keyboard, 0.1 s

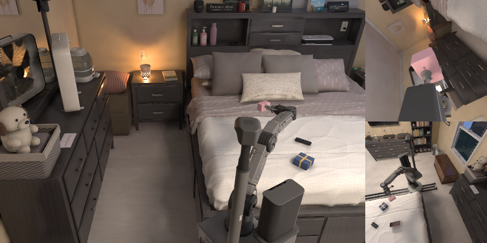R 548 961 1793, -52 20 83, -3 97 -26, 0. Base. Camera 1406, 0 52 86, 100 -1 0

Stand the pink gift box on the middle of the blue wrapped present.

B -10 -19 -2.8
